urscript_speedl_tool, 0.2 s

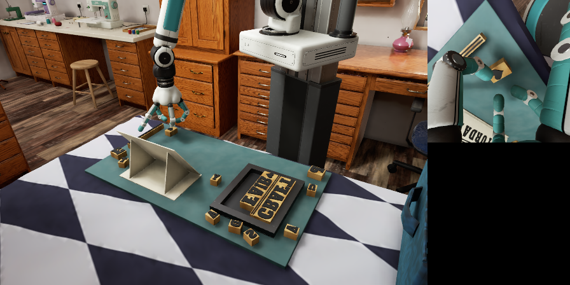R -181 506 989, 0 100 0, 81 0 -59, 37, tips 0 -27 133, 113 -37 129, 16 21 132, -16 22 133, -113 -37 129. Base. Camera 567, -2 52 86, 100 4 0

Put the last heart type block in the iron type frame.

speedl(in_tool([0.004, 0.007, 0.067, 0.00, 0.00, 0.00]), a=5)
rq_move(195)
set_thumb([0.000, 0.000, 0.000])
set_index([0.000, 0.000, 0.000])
set_middle([0.000, 0.000, 0.000])
set_ring([0.000, 0.000, 0.000])
set_little([0.000, 0.000, 0.000])
set_base([0.000, 0.000, 0.00])
